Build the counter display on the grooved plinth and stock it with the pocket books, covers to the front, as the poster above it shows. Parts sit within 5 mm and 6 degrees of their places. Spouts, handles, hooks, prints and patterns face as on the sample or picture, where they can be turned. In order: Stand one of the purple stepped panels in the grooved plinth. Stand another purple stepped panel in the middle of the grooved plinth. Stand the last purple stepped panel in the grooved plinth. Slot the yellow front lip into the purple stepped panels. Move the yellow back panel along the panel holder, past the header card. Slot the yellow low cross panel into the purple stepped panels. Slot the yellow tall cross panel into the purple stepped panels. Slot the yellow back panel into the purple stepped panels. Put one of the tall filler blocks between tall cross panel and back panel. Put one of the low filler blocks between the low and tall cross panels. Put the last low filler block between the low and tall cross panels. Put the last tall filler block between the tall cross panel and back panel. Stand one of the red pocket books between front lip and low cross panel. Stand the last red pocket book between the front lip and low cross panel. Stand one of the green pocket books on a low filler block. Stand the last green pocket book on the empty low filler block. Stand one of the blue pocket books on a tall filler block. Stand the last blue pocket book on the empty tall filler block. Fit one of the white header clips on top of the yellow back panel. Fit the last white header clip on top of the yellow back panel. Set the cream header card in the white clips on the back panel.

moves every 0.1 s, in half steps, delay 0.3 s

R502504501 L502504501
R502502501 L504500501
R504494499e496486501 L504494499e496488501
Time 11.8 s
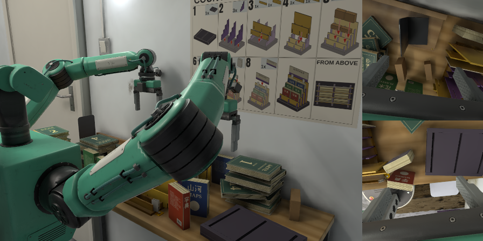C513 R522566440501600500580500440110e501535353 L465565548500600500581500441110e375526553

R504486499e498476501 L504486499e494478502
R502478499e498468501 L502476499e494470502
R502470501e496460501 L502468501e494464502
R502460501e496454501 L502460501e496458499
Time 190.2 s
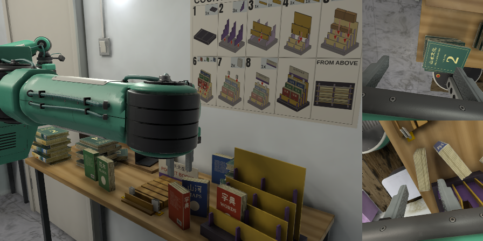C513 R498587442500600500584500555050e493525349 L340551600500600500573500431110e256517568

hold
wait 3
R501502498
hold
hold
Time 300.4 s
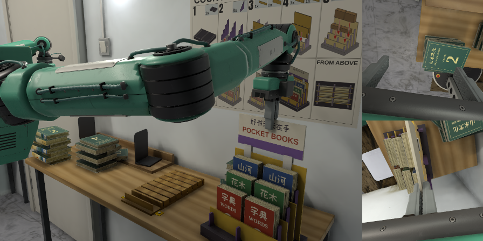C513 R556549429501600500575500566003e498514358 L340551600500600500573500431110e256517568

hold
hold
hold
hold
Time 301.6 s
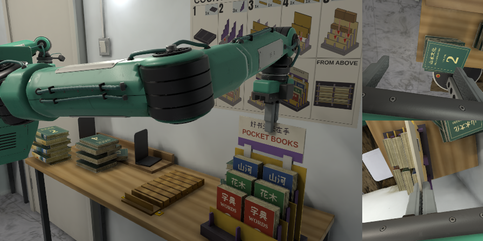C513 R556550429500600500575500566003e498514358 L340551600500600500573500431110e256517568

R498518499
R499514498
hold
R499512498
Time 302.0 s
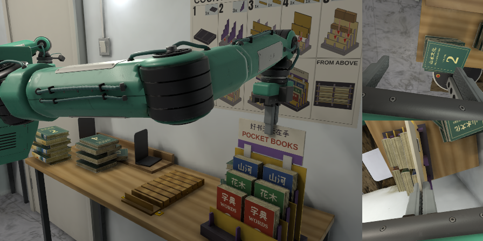C513 R556552429501600500575499566003e498515357 L340551600500600500573500431110e256517568

hold
hold
R499516498
R499520498
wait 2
R499512498
R499506498500500500512
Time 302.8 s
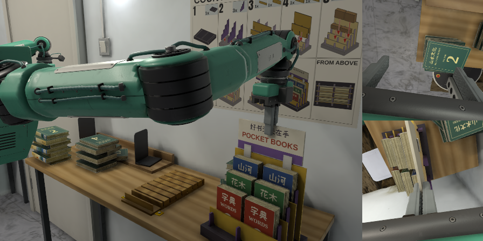C513 R556552429501600500575499566003e498515357 L340551600500600500573500431110e256517568

R499504498
hold
hold
hold
hold
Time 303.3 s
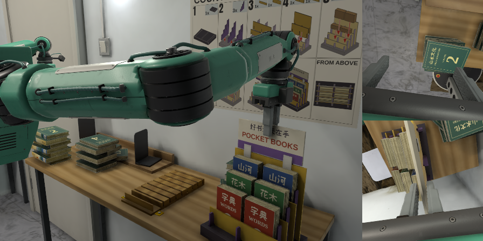C513 R556553429501600500575499566015e498515357 L340551600500600500573500431110e256517568

R500484500
R500466500
R498456501e502484508
R496452499e499480504
R484444494
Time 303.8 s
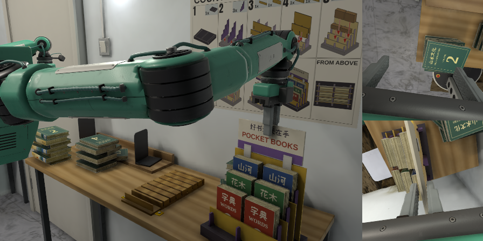C513 R556551429501600500575499566015e498515357 L340551600500600500573500431110e256517568

R466440491500500500540
R440454485500500500540
R418474481500500500537
R411488479
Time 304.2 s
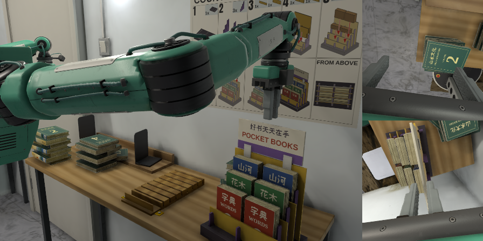C513 R555540429501600500575499566015e498511358 L340551600500600500573500431110e256517568

R414498480
R436518486
R462534492
R484528494
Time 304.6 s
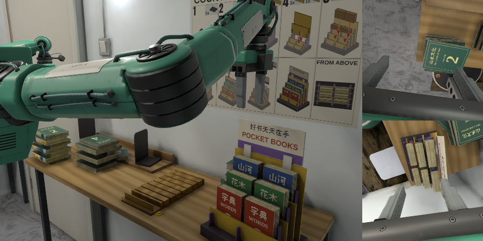C513 R539533425502600500575498566060e494514350 L340551600500600500573500431110e256517568

R495512497
hold
hold
hold
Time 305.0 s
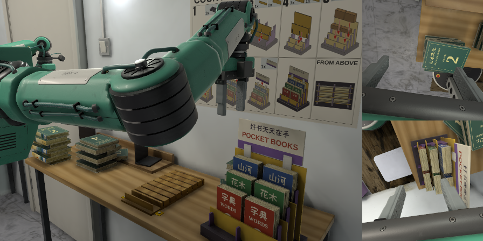C513 R530537423502600500575498566060e490518345 L340551600500600500573500431110e256517568

hold
hold
hold
hold
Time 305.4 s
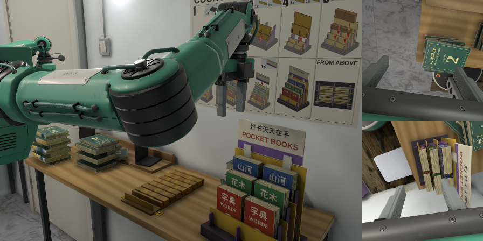C513 R530537423502600500575499566060e490518345 L340551600500600500573500431110e256517568

hold
hold
hold
hold
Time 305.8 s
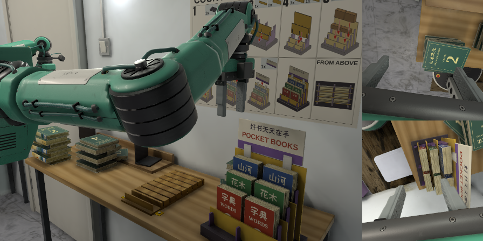C513 R530537423501600500575499566060e490518345 L340551600500600500573500431110e256517568

done
